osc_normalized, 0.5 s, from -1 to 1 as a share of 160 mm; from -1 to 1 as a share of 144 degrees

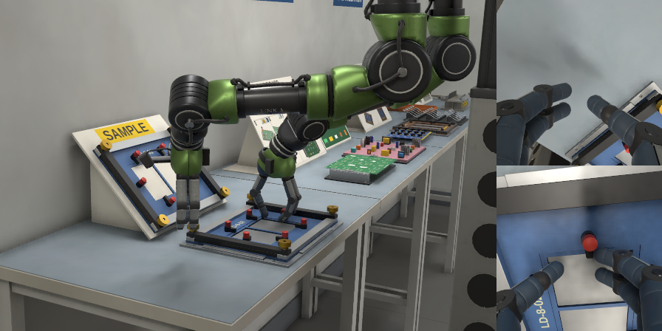R 371 -50 24, 0 0 -100, -100 0 0, 31, tips 0 -25 146, 12 23 147, -12 24 147. L 400 290 96, 1 0 -100, 60 -80 0, 16, tips 0 17 146, 12 -16 146, -12 -16 147. Base. Camera -228 1308 468, 43 -88 -22, -89 -45 3

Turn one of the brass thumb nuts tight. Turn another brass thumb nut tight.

[-0.025, 0.001, 0.173, 0.000, 0.000, 0.000, 0.51, 0.000, 0.000, 0.000, 0.000, 0.000, 0.000, 0.000, 0.000, 0.000, 0.000, 0.000, 0.000, 0.000, 0.000, 0.000, 0.75, 0.000, 0.000, 0.000, 0.000, 0.000, 0.000, 0.000, 0.000, 0.000, 0.000, 0.000, 0.000]
